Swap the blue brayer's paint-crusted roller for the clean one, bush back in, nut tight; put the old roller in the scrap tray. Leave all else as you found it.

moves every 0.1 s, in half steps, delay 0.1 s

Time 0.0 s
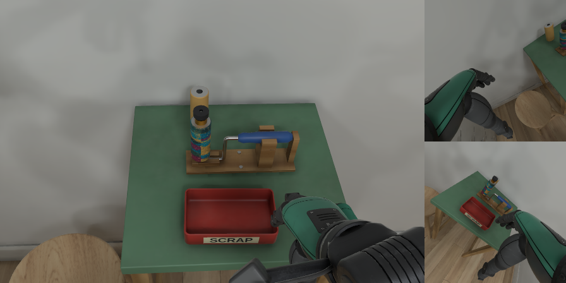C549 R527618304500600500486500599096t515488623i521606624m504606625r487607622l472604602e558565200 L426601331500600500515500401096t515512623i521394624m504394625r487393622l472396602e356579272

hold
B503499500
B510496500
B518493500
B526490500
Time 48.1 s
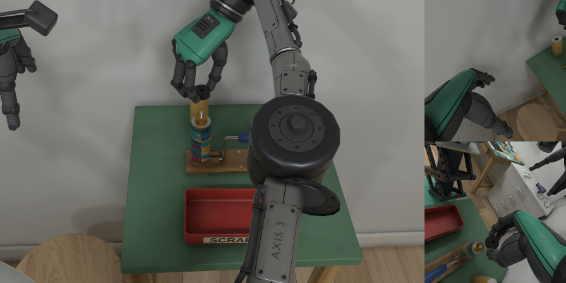C549 R497622385500600500419500442022t514527624i524564625m506563625r490543556l478542551e524587323 L432600359501600500515500401096t515512623i521394624m504394625r487393622l472396602e362578299

R474526503500570500500e599510463
R470548503500582500500t502511498i499494499m500496499e603516453
R468556501500586502500t502513497i499493499m500495499e591514449
R464558501502586502500i498492498
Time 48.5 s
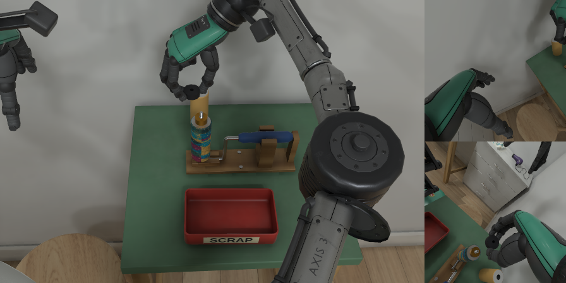C549 R492625386501600500401501485022t514527624i524564625m506563625r490543556l478542551e541588316 L433601359500600500515500401096t515512623i521394624m504394625r487393622l472396602e362579299

R464560501502586502500
R466562501502588502500m500495498
R466560503502588500500e521482477
R466556503502584500500
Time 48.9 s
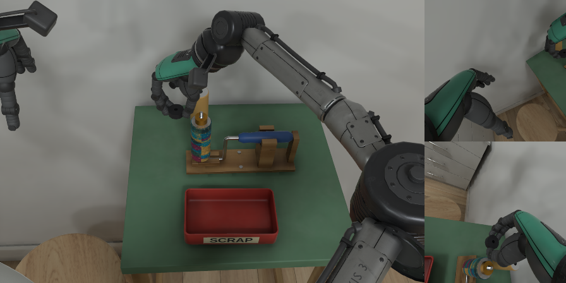C549 R484638386501600499412501547021t514527624i524564626m506563626r490543556l478542551e553589308 L433601358501600500515500401096t515512623i521394624m504394625r487393622l472396602e362578299

R466554501504578502500
R468556501504576500500e476496517
R468556503502578500500
R470560503502574500500
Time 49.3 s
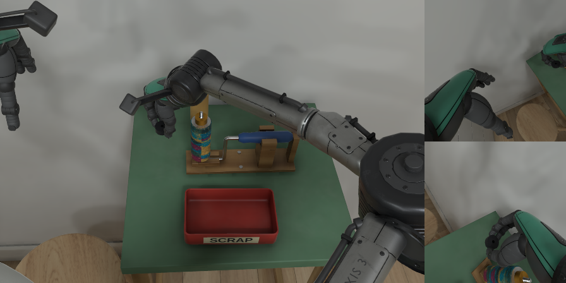C549 R478650386500600499453501588021t514527624i524564626m506563626r490543556l478542551e551585309 L432601358500600500515500401096t515512623i521394624m504394625r487393622l472396602e362578299

R474570503502562500500
R482572502502544500500
R492568500502522498500
R498552500502508498500
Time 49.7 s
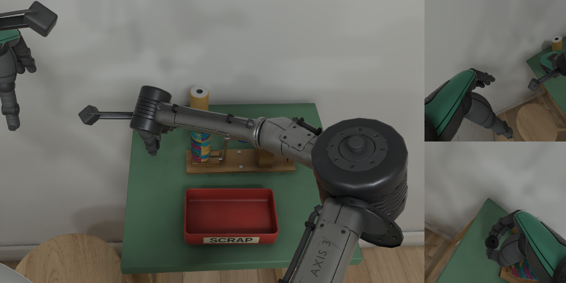C549 R472664387499600499496501600021t514527624i524564626m506563626r490543556l478542551e541589316 L432601359500600500515500401096t515512623i521394624m504394625r487393622l472396602e362578299

R500530500e492510506
R500512500e496498502
hold
hold
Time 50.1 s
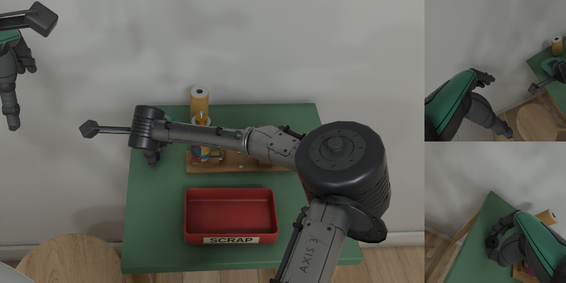C549 R472672387500600500500500600021t514527624i524564626m506563625r490543556l478542551e539592318 L433601359500600500515500401096t515512623i521394624m504394625r487393622l472396602e362579299

hold
Rt501510497i499494498m500496498
Rt500504499i500498499m500499499
Rt500499500i500501500m500501500
Rt500499500i500501500m500501500
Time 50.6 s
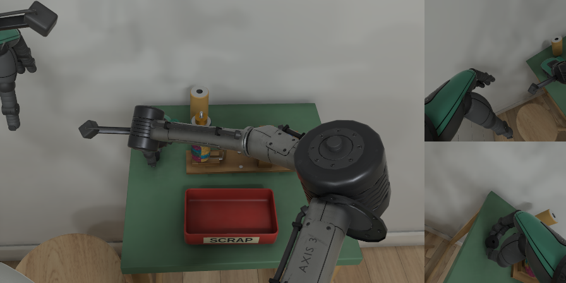C549 R472672387500600500500500600022t514527624i524564625m506563625r490543556l478542551e539591318 L433601359500600500515500401096t515512623i521394624m504394625r487393622l472396602e362578299

Rt500498500i500502500m500502500
Rt500498500i500502500m500502500
Rt500495500i500506500m500506500r500500501l500500501
Rt501488500i499513500m500511500r500498504l500499504
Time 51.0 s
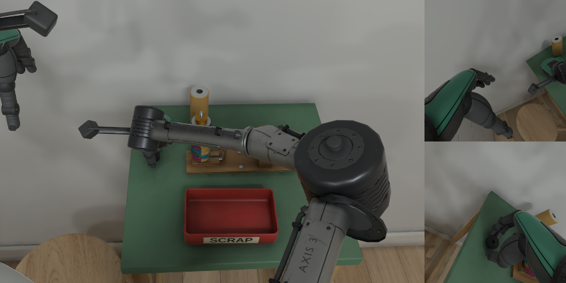C549 R472672387500600500500500600026t514525624i524566625m506566625r490543556l478542551e539591318 L433601359501600500515500401096t515512623i521394624m504394625r487393622l472396602e362578299

Rt501482500i499519499m500514500r500497505l501497504
Rt501483500i499517499r500498506l501499504
Rt500494500i500510499
Rt500501500i501499500l500500502
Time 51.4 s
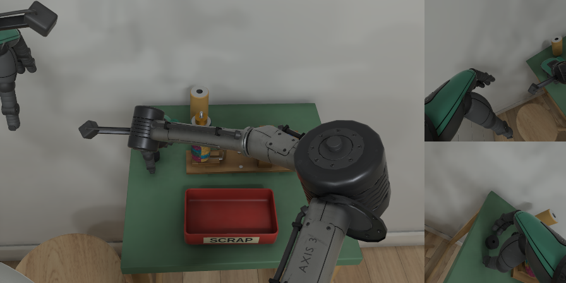C549 R472672387500600500500500600058t515509624i523585625m506580625r490540561l478539555e539591318 L433601359501600500515500401096t515512623i521394624m504394625r487393622l472396602e362578299

R500498500t500506500r500500504l501499504
R500486500t500505500i500497501m500499500
R500472500t500509500i500497501m500497500r500500501l501500501
R500446498t500501500m500501500r500500501l500500501
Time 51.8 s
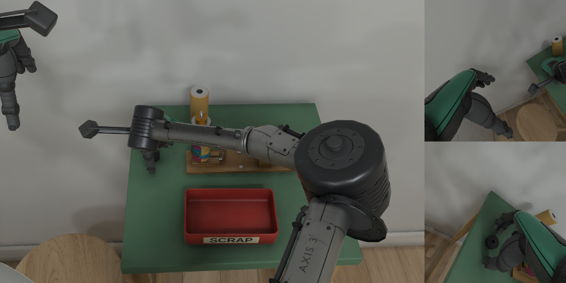C549 R472671387500600500500500600056t515511624i524584625m506581625r490540566l479539559e539591318 L433601359500600500515500401096t515512623i521394624m504394625r487393622l472396602e362578299

R500422498
R510410498i500499500e516464484
R522412497e523464477
R544422497e537472469
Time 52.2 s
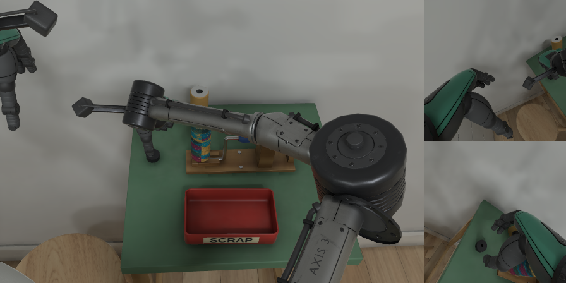C549 R473656387500600500500500600054t515513624i524582626m506581625r490540566l479539560e542586315 L432601359501600500515500401096t515512623i521394624m504394625r487393622l472396602e362578299

R566436494
R580448494
R584458494498500500500
R570478496
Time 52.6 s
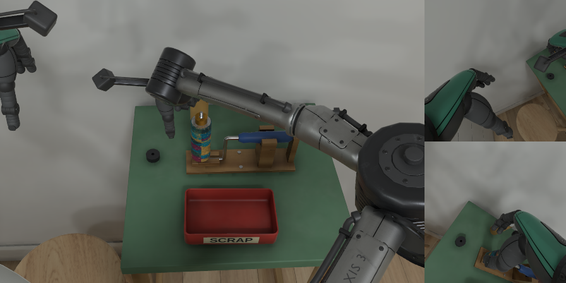C549 R485642386500600501500499600054t515512624i524582626m507582625r490540567l479539560e551582307 L433601358501600500515500401096t515512623i521394624m504394625r487393622l472396602e362578299

R550502497
R528522497
R512530500
R504526500
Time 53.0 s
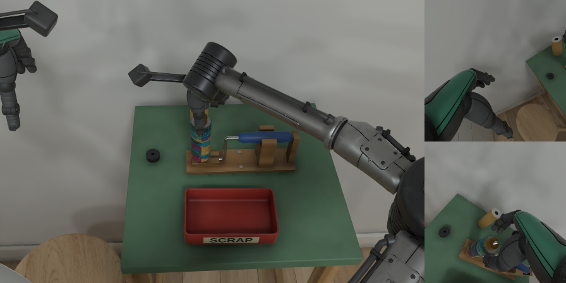C549 R497641385500600500500500600054t515512624i524582626m506582625r490540567l479539560e559585301 L433601359501600500515500401096t515512623i521394624m504394625r487393622l472396602e362578299

R500516500e498498500 Le498500500
hold
hold
hold
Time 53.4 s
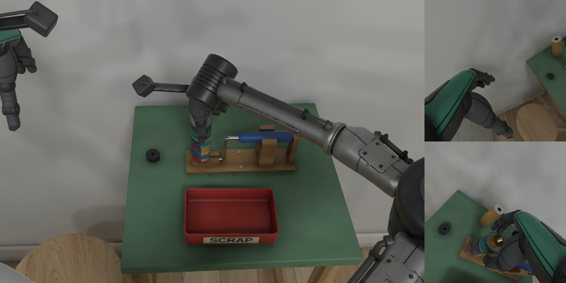C549 R497645385500600500500500600054t515512624i524582626m506582625r490540567l479539560e558585301 L433601359501600500515500401096t515512623i521394624m504394625r487393622l472396602e362578299

hold
Rt500503500i500498500m500498500
Rt500508500i500492500m500492500
R500500500t500512500i500488500m500488500
Rt500511500i500488500m500488500
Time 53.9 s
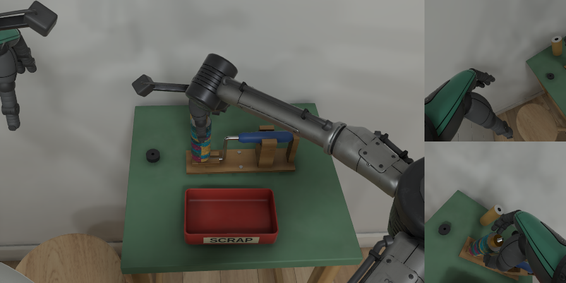C549 R497645385500600500500500600049t515515624i524579626m506579625r490540567l479539560e558585301 L433601359501600500515500401096t515512623i521394624m504394625r487393622l472396602e362578299

Rt500510500i500487500m500488500
Rt500500499i500498499m500499499
Rt501507498i499498498m500499498r500500498l500500499
Rt502515497i499497498m499498498r500500497l501500497
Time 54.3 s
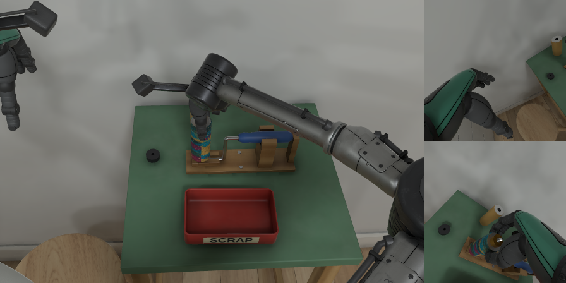C549 R497645385500600500500500600034t514519625i524569626m507569626r490540567l479539560e558585301 L433601359501600500515500401096t515512623i521394624m504394625r487393622l472396602e362578299

Rt502516497i499494499m499495499r500500497
R500494498i499492498m500494498r500500497l501501497
R500486498i499490498m500492498r500500497l501500497
R500468500t501511498i499492498m500494498r500500497l501500498
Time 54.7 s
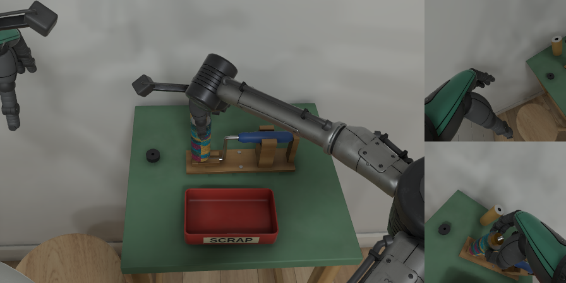C549 R497645385500600500500500600033t515523624i524571626m506570625r490540563l479539557e558585301 L433601359501600500515500401096t515512623i521394624m504394625r487393622l472396602e362578299

R500448500t500509498i499493499m500495499r500500497l500500498
R500424500t500511498r500500497l500500498
R500410498t500513497i499492498m500494498l500500498e496474494
R498400498t501515497r500501498l500501498e492466494
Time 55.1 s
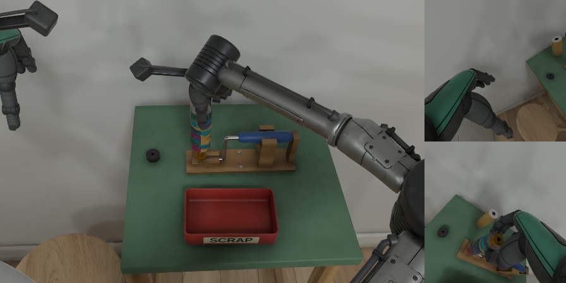C549 R497635385500600500500500600033t515522624i524570626m506570625r490540560l479539554e559583300 L433601359500600500515500401096t515512623i521394624m504394625r487393622l472396602e362578299

R498398498r500501498e490468496
R500400496e490470496
R502410492r500501499l500501499e492472494
R507444480
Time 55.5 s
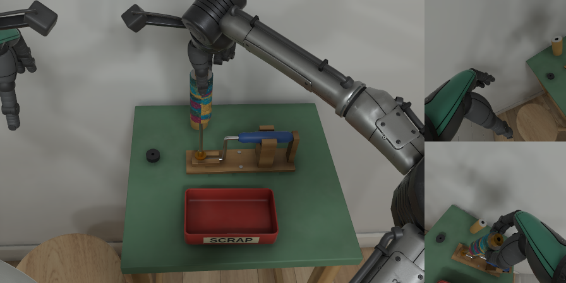C549 R497614385500600500500500600033t515522624i524570625m506569625r490540557l479540552e557576299 L432601359501600500515500401096t515512623i521394624m504394625r487393622l472396602e362578299

R513480466
R523522451r499501499l500501500
R526550441
R528568433
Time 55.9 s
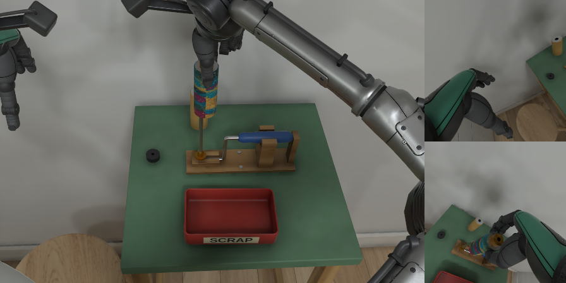C549 R500609379501600500500500600033t515522624i524570625m506569625r490541557l478541551e561576295 L432601359501600500515500401096t515512623i521394624m504394625r487393622l472396602e362578299

R528570431
R528568431
R528566431
R526566435
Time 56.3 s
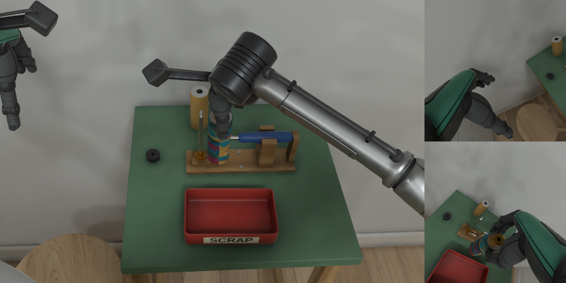C549 R506624364500600501500499600033t515522624i524570625m506569625r490542556l478542551e571588284 L433601359501600500515500401096t515512623i521394624m504394625r487393622l472396602e362578299

R524560441
R517544456
R511528472
R506514486
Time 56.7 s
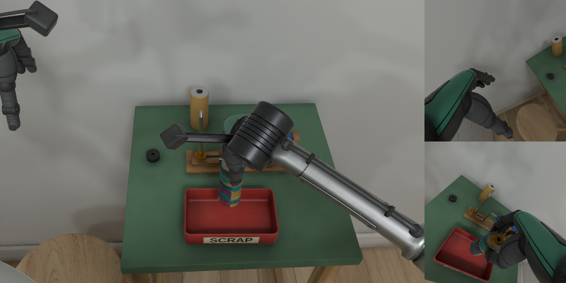C549 R511636352500600501500499600033t515522624i524570625m506569625r490542556l478542551e576598271 L433601359501600500515500401096t515512623i521394624m504394625r487393622l472396602e362578299

hold
hold
hold
hold
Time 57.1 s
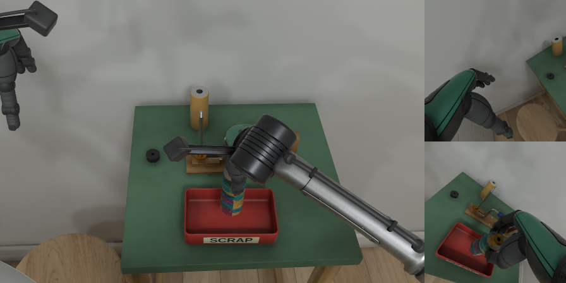C549 R512638350500600500500500600033t515522624i524570625m506569625r490542556l478542551e577600269 L433601359501600500515500401096t515512623i521394624m504394625r487393622l472396602e362578299

hold
R498496500
hold
hold
hold
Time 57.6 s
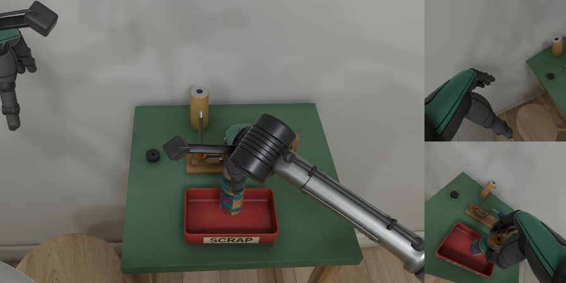C549 R512638350500600500500500600033t515522624i524570625m506569625r490542556l478542551e577600270 L433601359500600500515500401096t515512623i521394624m504394625r487393622l472396602e362578299

R500508498
R500520498
R500536500
R500546500
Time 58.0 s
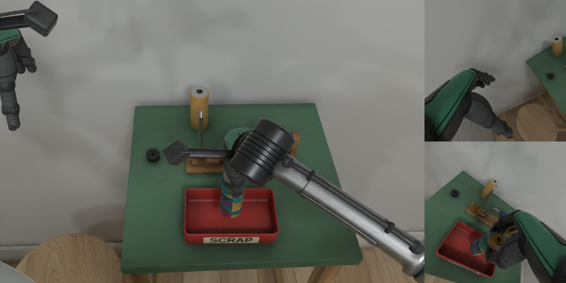C549 R512641350500600500500500600033t515522624i524570625m506569625r490542556l478542551e577600269 L433601359500600500515500401096t515512623i521394624m504394625r487393622l472396602e362578299

R502544500
R500536500
R500524500
R500510498
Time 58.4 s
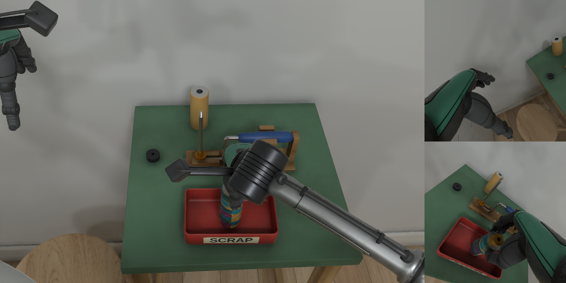C549 R512650350500600500500500600033t515522624i524570625m506569625r490542556l478542551e577601269 L433601359500600500515500401096t515512623i521394624m504394625r487393622l472396602e362578299

R500502498
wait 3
R500502500t501508499i499496500m500497500
Rt500501500i500500501m500500501
R502500500t500499500i500501500m500501500
Rt500499500i500501500m500502500
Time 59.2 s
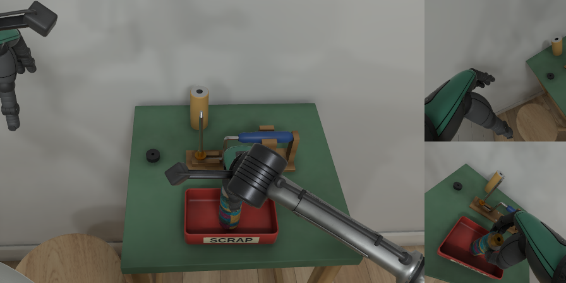C549 R512651350500600500500500600034t515521624i524571626m506570626r490542556l478542551e577601269 L432601358501600500515500401096t515512623i521394624m504394625r487393622l472396602e362578299

Rt500498500i500502499m500502499
Rt500497500i500503500m500503500
Rt500492500i500508500m500508500r500500503l501498502
Rt500494500m500508500r500499504l500499502
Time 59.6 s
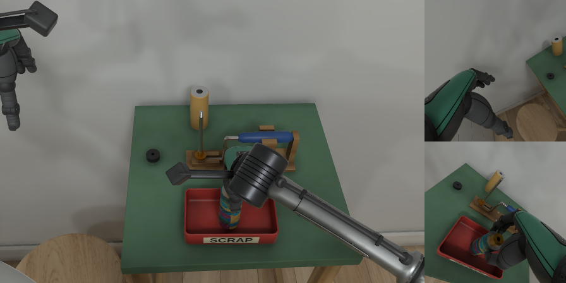C549 R512651350500600500500500600039t515519624i524573625m506572625r490542556l478542551e577602269 L433601359501600500515500401096t515512623i521394624m504394625r487393622l472396602e362578299

Rr501497505l501498505
Rr500499506l500500504
Rl500499502
Rr500501503l500500502
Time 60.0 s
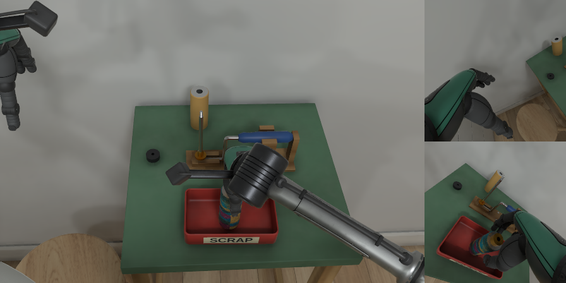C549 R512651350500600500500500600052t515513624i524580626m506580625r490539562l479540556e577602269 L433601359501600500515500401096t515512623i521394624m504394625r487393622l472396602e362578299

R498492500r500500502
R498480500t500501500
R500460502r500500501l500500502
R498440506
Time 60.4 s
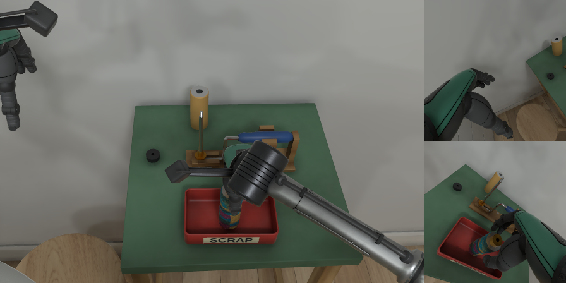C549 R512649350500600500500500600052t515513624i524580626m506580625r490540565l478540558e577601269 L433601359500600500515500401096t515512623i521394624m504394625r487393622l472396602e362578299

R493434524
R487446548l501499501e485460550
R482462571e476448561 Le500504504
R478476589e468446569
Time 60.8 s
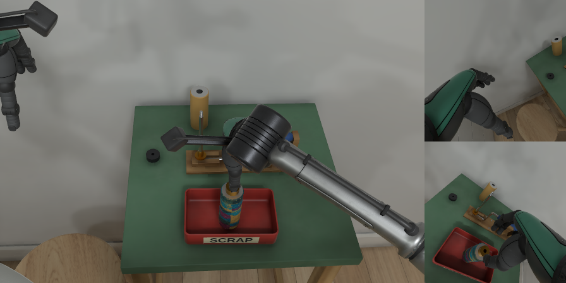C549 R511637356500600500500500600052t515513624i524580626m506580625r490540566l478539559e575596275 L433600358500600500515500401096t515512623i521394624m504394625r487393622l472396602e362578299

R477486597e460452573
R477488599e454458571
R475486599e448462569
R477488597e444468566
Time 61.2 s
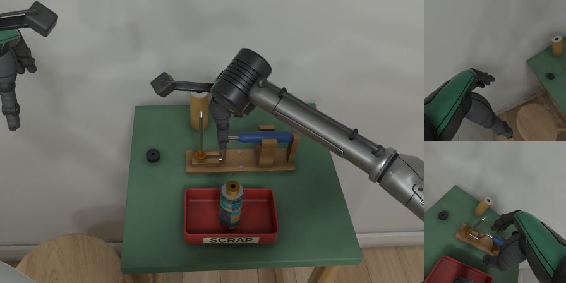C549 R506633376500600499500501600052t515513624i524580626m506580625r490540566l479539560e567585290 L432601359500600500515500401096t515512623i521394624m504394625r487393622l472396602e362579299

R477488599
R477488601
R477492597
R478502587
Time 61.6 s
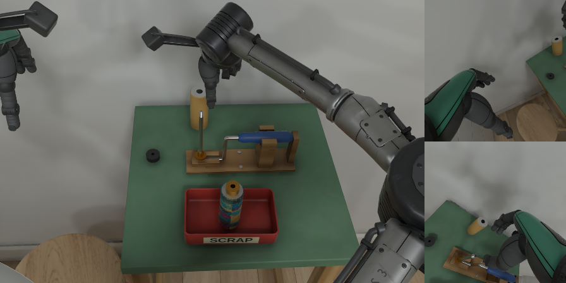C549 R500630397500600499500501600052t515513624i524580626m506580625r490540566l479539560e553580305 L433601359500600500515500401096t515512623i521394624m504394625r487393622l472396602e362579299

R482518571
R489540548e461514529
R497550526
R502544510
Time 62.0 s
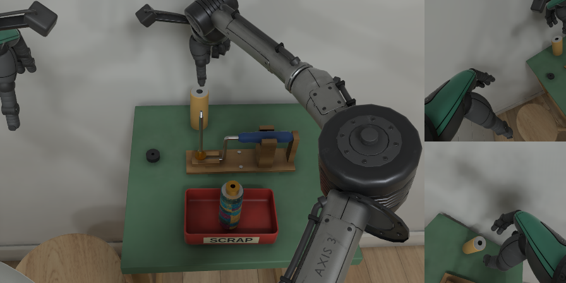C549 R496634412500600499500501600052t515513624i524580626m506580625r490540566l479539560e540582315 L432601359500600500515500401096t515512623i521394624m504394625r487393622l472396602e362579299

R502530500
hold
hold
hold
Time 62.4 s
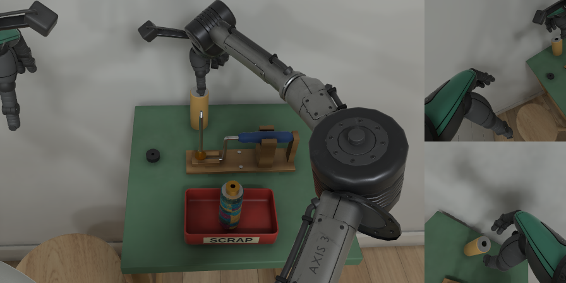C549 R496641413500600500500500600052t515513624i524580626m506580625r490540566l479539560e540584316 L433601359500600500515500401096t515512623i521394624m504394625r487393622l472396602e362579299

R498514502
R496530502
R496544502
R498550500
